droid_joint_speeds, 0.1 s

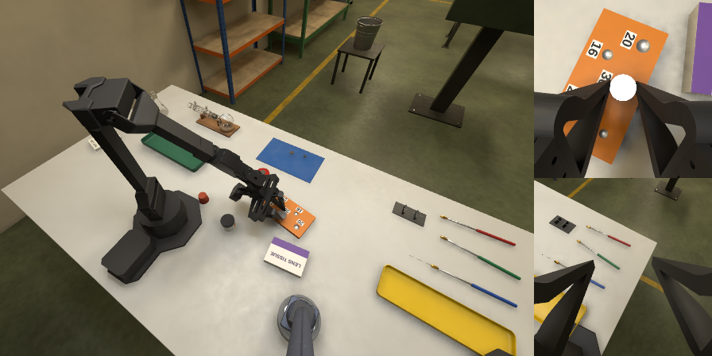R joints -43 -42 138 45 67 95, 301 -516 222, 69 25 -69, 45 -89 13, 66. L joints 54 0 140 52 15 104, 235 160 26, 13 -52 -84, -99 -15 -6, 29. Camera -94 35 661, 54 28 -79, 47 -89 0

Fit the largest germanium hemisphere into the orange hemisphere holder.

[0.00, 0.00, 0.00, 0.00, 0.00, 0.00, 0.00, -0.01, 0.02, 0.00, 0.08, 0.00, -0.13, 0.34]
